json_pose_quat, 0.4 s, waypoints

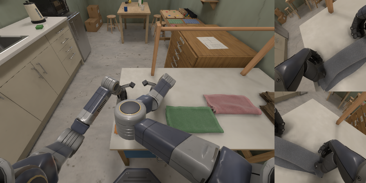R 572 -99 824, -23 15 -96, 97 1 -23, 36, tips 15 21 124, 21 72 125, 4 73 125, -12 73 122, -28 74 109. L 559 85 823, -22 -15 -96, -98 0 22, 36, tips 15 -22 124, 21 -72 126, 4 -73 126, -12 -73 122, -28 -74 109. Base. Head 0 48. Camera 113 1 1416, 67 0 -74, 0 -100 0
{"right": {"position": [0.572, -0.099, 0.824], "rotation": [0.134, -0.703, -0.697, 0.028], "gripper": 0.036, "thumb": [0.015, 0.021, 0.124], "index": [0.021, 0.072, 0.125], "middle": [0.004, 0.073, 0.125], "ring": [-0.012, 0.073, 0.122], "little": [-0.028, 0.074, 0.109]}, "left": {"position": [0.559, 0.085, 0.823], "rotation": [0.133, 0.707, -0.694, -0.024], "gripper": 0.036, "thumb": [0.015, -0.022, 0.124], "index": [0.021, -0.072, 0.126], "middle": [0.004, -0.073, 0.126], "ring": [-0.012, -0.073, 0.122], "little": [-0.028, -0.074, 0.109]}, "base": [0.000, 0.000, 0.000], "head": [0.000, 0.838]}

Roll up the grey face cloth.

{"right": {"position": [0.571, -0.098, 0.819], "gripper": 0.035, "thumb": [0.015, 0.022, 0.124], "ring": [-0.012, 0.073, 0.121]}, "left": {"position": [0.557, 0.084, 0.818], "gripper": 0.037, "thumb": [0.015, -0.021, 0.125], "little": [-0.028, -0.075, 0.109]}, "head": [0.001, 0.838]}
